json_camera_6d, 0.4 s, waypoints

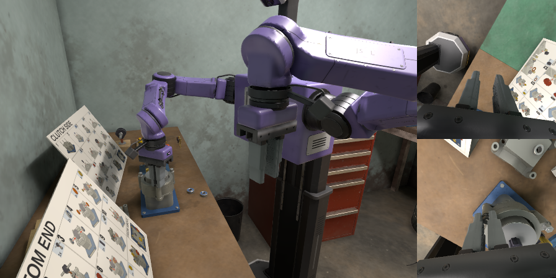R -161 137 827, 1 94 35, -90 -14 41, 11. L 100 59 466, 1 94 34, -82 21 -54, 26. Base. Camera 534, -1 -94 -34
{"right": {"position": [-0.161, 0.137, 0.827], "rotation": [-0.429, 0.318, -0.845, -0.903, -0.136, 0.407], "gripper": 0.011}, "left": {"position": [0.100, 0.059, 0.466], "rotation": [0.574, 0.272, -0.773, -0.819, 0.207, -0.535], "gripper": 0.026}, "base": [0.000, 0.000, 0.000]}

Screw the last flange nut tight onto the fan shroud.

{"right": {"position": [-0.161, 0.138, 0.827], "rotation": [-0.988, 0.068, -0.139, -0.154, -0.337, 0.929], "gripper": 0.000}, "left": {"position": [0.100, 0.059, 0.466], "rotation": [0.574, 0.272, -0.773, -0.819, 0.207, -0.535], "gripper": 0.026}, "base": [0.000, 0.000, 0.000]}
